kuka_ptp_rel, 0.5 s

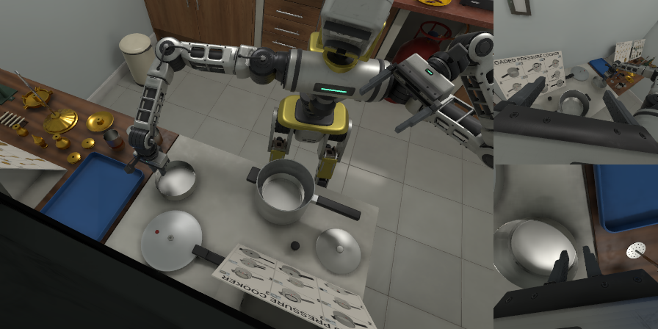R joints 63 94 -88 89 -88 66 8, 310 -564 45, 0 0 -100, -23 -97 0, 28. L joints 92 42 -23 138 -83 89 49, 286 72 498, 54 -72 -43, -80 -61 3, 110. Torso joints 419. Base. Camera 743 -163 941, -50 -7 -86, -17 99 2

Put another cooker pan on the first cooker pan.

R: PTP_REL {A1 -0.95, A2 -0.94, A3 -0.73, A4 -1.12, A5 0.35, A6 -1.56, A7 -0.13}
R: GRIP(0.0)
